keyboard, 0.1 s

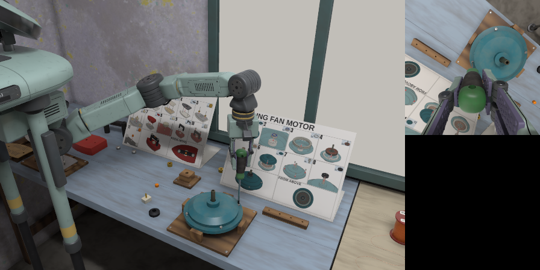R 108 564 887, 0 100 0, -100 0 -6, 31. Base. Camera 1569, -1 47 88, 100 2 0

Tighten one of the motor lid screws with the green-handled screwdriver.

> d1 r1 q12 x9
